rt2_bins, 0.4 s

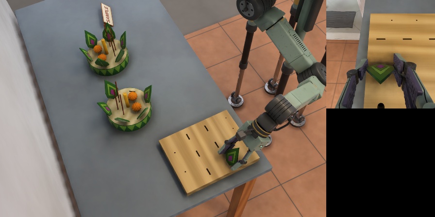R 585 451 798, 61 1 -79, 1 -100 0, 55. Base. Camera 933 844 1913, -17 -51 -84, -90 42 -7

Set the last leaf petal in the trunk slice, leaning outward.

0 128 128 144 128 128 128 138 128 128 128
